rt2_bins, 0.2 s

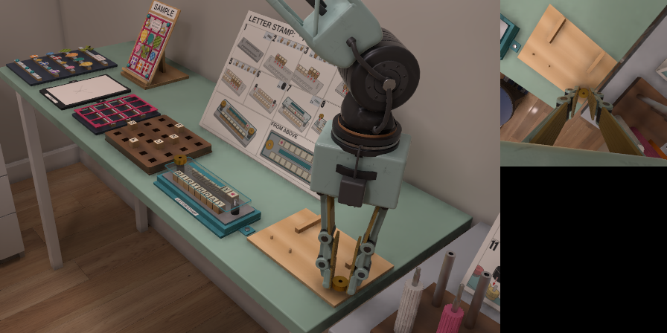R 810 -565 40, 0 0 -100, 50 -87 0, 24. Camera 269 -940 615, 57 64 -52, 76 -65 4

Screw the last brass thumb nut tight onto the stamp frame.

0 128 130 142 128 127 132 234
